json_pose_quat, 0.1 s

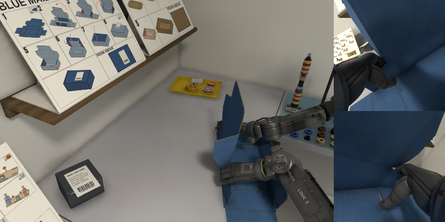R 538 -165 793, 47 9 -88, 86 -26 43, 78, tips 8 -1 104, 17 90 103, 3 88 105, -11 101 96, -25 91 83. L 409 49 815, 29 -21 -93, -89 -41 -18, 31, tips 14 -25 103, 13 -70 106, 3 -69 105, -10 -74 102, -23 -76 91. Base. Camera 215 721 1507, 48 -69 -54, -82 -57 0
{"right": {"position": [0.538, -0.165, 0.793], "rotation": [0.112, 0.762, 0.599, 0.218], "gripper": 0.078, "thumb": [0.008, -0.001, 0.104], "index": [0.017, 0.090, 0.103], "middle": [0.003, 0.088, 0.105], "ring": [-0.011, 0.101, 0.096], "little": [-0.025, 0.091, 0.083]}, "left": {"position": [0.409, 0.049, 0.815], "rotation": [0.008, 0.821, -0.542, 0.182], "gripper": 0.031, "thumb": [0.014, -0.025, 0.103], "index": [0.013, -0.070, 0.106], "middle": [0.003, -0.069, 0.105], "ring": [-0.010, -0.074, 0.102], "little": [-0.023, -0.076, 0.091]}, "base": [0.000, 0.000, 0.000]}

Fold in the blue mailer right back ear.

{"right": {"position": [0.536, -0.162, 0.786], "rotation": [0.116, 0.761, 0.599, 0.223], "gripper": 0.080, "thumb": [0.013, -0.007, 0.103], "index": [0.017, 0.086, 0.106], "middle": [0.003, 0.086, 0.106], "ring": [-0.010, 0.097, 0.097], "little": [-0.024, 0.086, 0.087]}, "left": {"position": [0.440, 0.029, 0.813], "rotation": [0.019, 0.798, -0.577, 0.176], "gripper": 0.069, "thumb": [0.012, 0.002, 0.105], "index": [0.019, -0.080, 0.105], "middle": [0.004, -0.081, 0.105], "ring": [-0.010, -0.081, 0.102], "little": [-0.023, -0.081, 0.089]}}
